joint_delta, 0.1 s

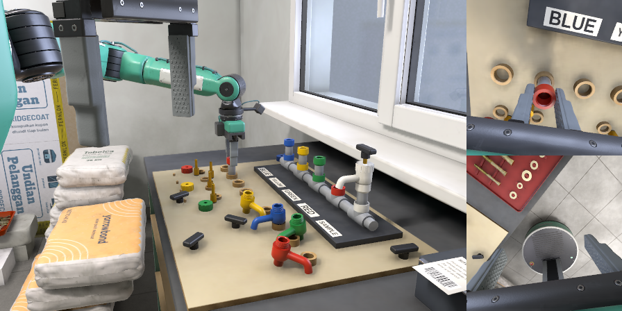R joints 107 23 -89 95 -74 96 -107, 557 -38 344, 0 0 -100, 0 -100 0, 110. L joints 107 114 -118 103 80 -80 33, 294 695 66, -1 0 -100, 65 -76 0, 28. Torso joints 636. Base. Camera 760 -305 403, -40 87 -28, 91 41 -2

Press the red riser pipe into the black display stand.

L506503509503501483499490 B500500500
